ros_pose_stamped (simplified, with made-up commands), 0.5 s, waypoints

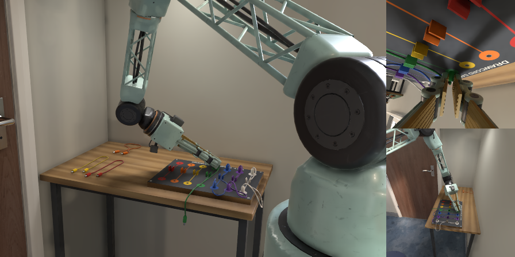R 422 -649 847, -72 -42 -56, 50 -86 1, 9. Base. Camera 85 531 1284, 32 -91 -25, -94 -34 3
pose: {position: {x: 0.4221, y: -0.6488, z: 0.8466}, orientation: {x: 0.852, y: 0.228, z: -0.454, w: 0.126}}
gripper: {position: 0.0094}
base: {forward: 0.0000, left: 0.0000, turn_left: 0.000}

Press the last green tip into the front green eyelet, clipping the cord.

pose: {position: {x: 0.4235, y: -0.6488, z: 0.8467}, orientation: {x: 0.853, y: 0.229, z: -0.452, w: 0.125}}
gripper: {position: 0.0248}
base: {forward: -0.0001, left: -0.0006, turn_left: 0.000}
